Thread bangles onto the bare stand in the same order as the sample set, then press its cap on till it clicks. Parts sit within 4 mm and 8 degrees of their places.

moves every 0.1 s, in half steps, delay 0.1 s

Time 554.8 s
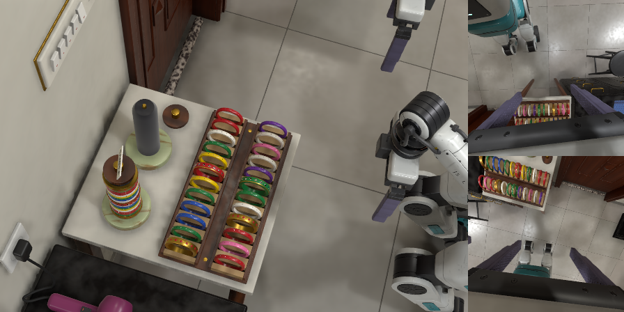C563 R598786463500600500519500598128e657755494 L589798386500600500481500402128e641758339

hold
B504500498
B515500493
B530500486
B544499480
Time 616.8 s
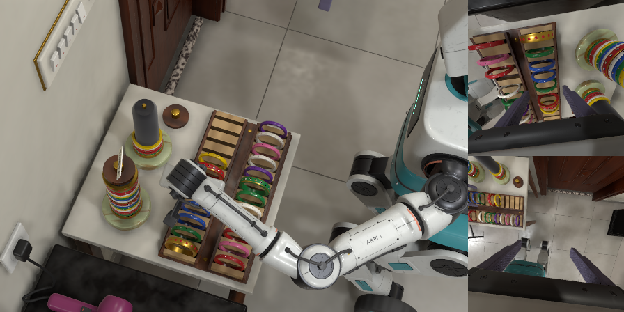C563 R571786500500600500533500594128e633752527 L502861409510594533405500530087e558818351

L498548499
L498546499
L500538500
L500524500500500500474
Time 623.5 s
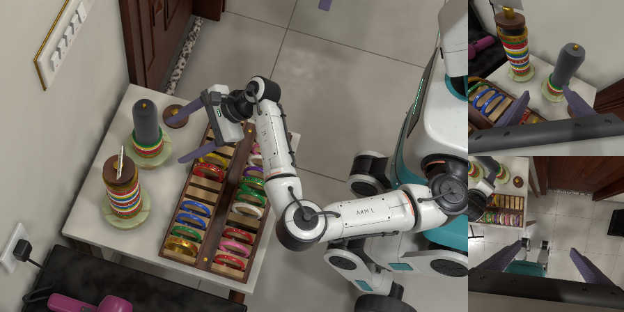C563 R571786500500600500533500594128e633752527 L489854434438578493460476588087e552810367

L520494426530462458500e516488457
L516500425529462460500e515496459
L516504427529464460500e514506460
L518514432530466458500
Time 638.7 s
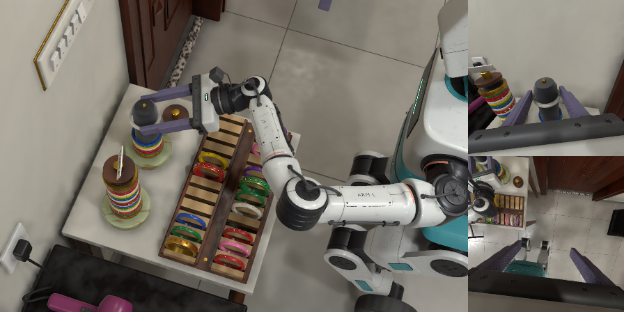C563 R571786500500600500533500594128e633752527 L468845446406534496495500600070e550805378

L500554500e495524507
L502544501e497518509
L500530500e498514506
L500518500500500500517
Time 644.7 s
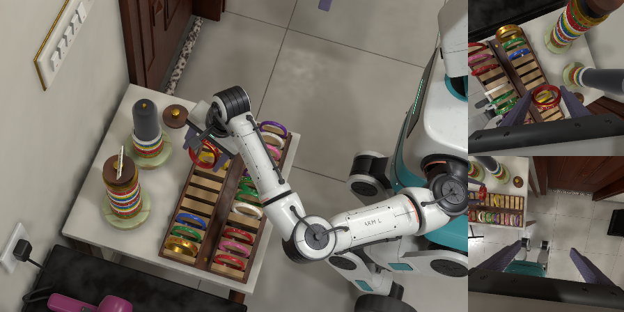C563 R571786500500600500533500594128e633752526 L501848427474597503424478561074e554804363

L464424517473526535500
L459426519472526537500
L449430524471526539500
L443436528471526539500
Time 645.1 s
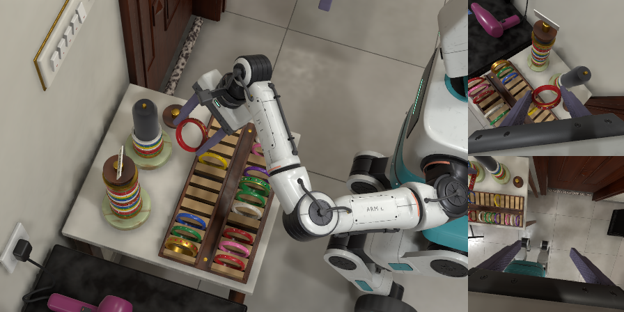C563 R571786500500600500533500594128e633752526 L492832431448585491444475579074e554796371

L438444531471528540500
L433454533469530544500
L431470537469530544500
L435486538469530544500e496504511
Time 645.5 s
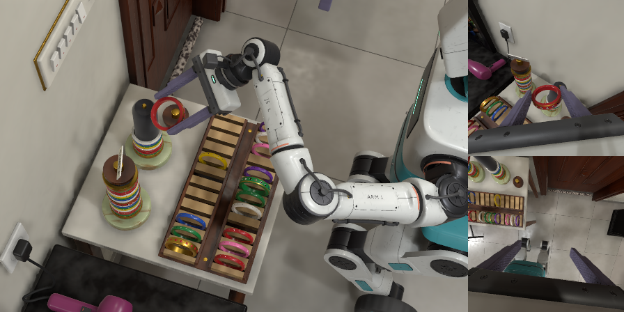C563 R571786500500600500533500594128e633752526 L477822439423562487470482594074e553793377

L447504536471530540500e494512504
L459516530473526533500e494518498
L475520521481520523500e496518494
L489514513488514517500e498510493
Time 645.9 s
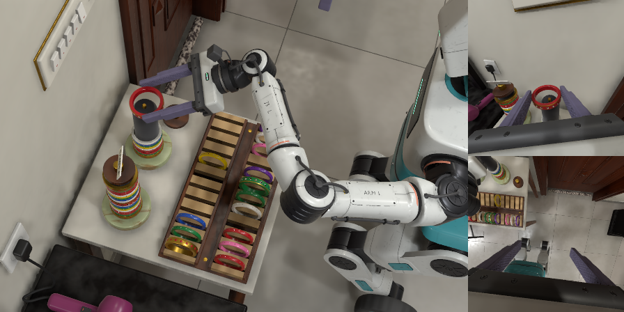C563 R571786500500600500533500594128e633752527 L468824445408538493491497600074e552796378

L496506505493508508500
L497502501497504503500
hold
L500502500
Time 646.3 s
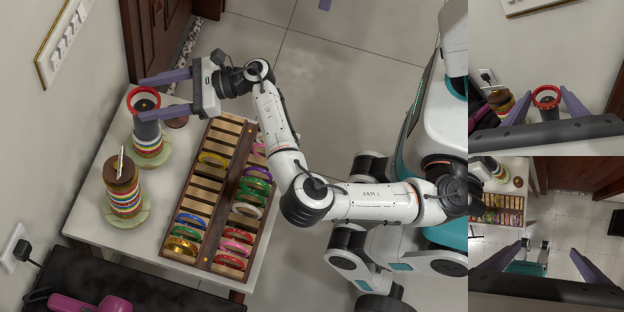C563 R571786500500600500533500594128e633752527 L468825446406534496495500600074e552797377

hold
hold
L500512500
L498526499
L498542499
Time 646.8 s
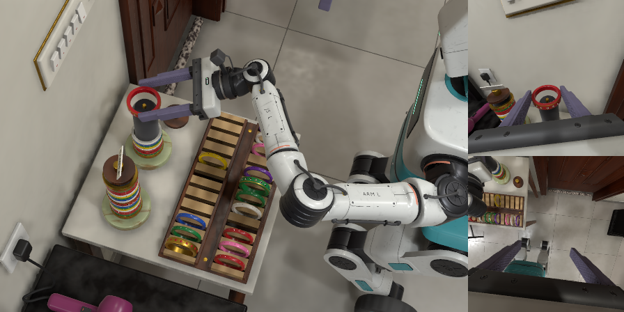C563 R571786500500600500533500594128e633752527 L468826446406534496495500600074e552798377

L500552500
L500564500
L500574500
L502572501
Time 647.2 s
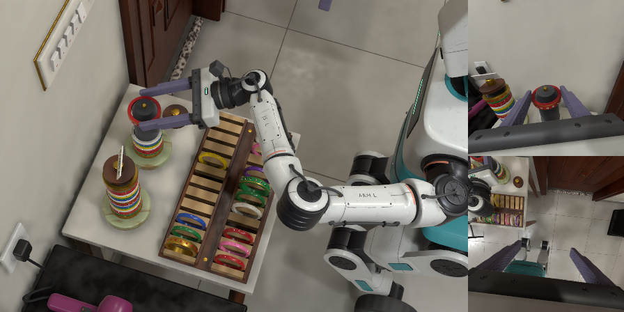C563 R571786500500600500533500594128e633752527 L467839446406534496495500600074e550805377

L502564501
L500552500
L500542500
L500528500
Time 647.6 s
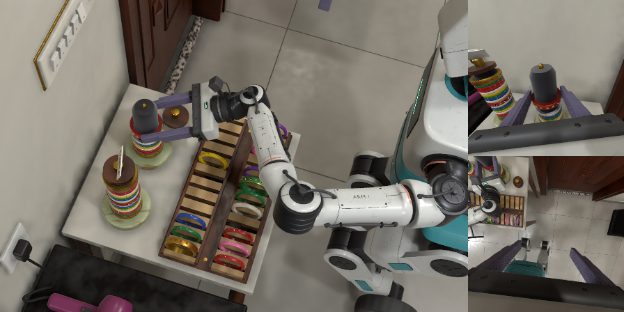C563 R571786500500600500533500594128e633752527 L467852446406534496495500600074e549810379

L500516500500500500517
L500506500
hold
hold
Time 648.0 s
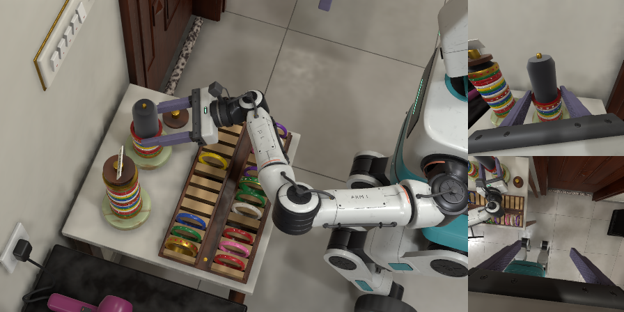C563 R571786500500600500533500594128e633752527 L467855446406534496495500600088e549812379

hold
hold
L519494500505496493496e501484503
L540490500510490484500e502480501
L554488496517486476500e503484492
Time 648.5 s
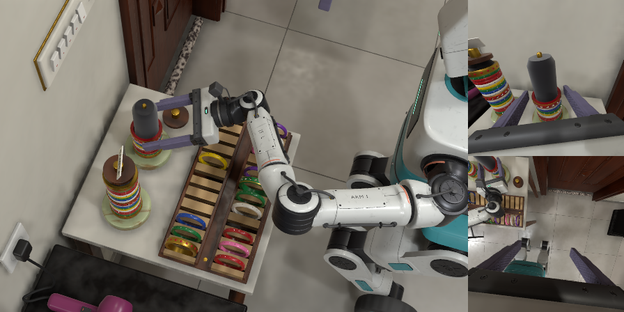C563 R571786500500600500533500594128e633752527 L470854446407537495493498600091e549809379

L560490486522480470500e504480489
L563492472528474463500
L567494460532470458500
L570496449533468456500
